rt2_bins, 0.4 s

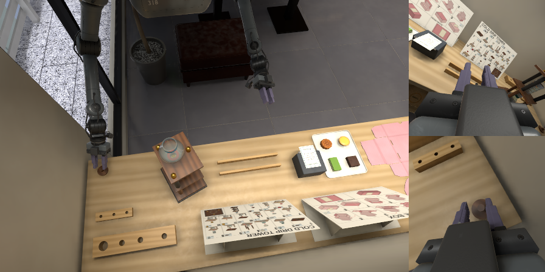R 477 -460 66, 68 -18 -71, -26 -97 0, 36. L 341 382 251, 99 2 -13, 7 -89 45, 26. Base. Camera 903 -9 1164, -42 7 -90, 15 99 0

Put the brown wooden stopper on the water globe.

0 130 122 105 128 128 128 158 128 128 128 128 128 128 185 128 128 128
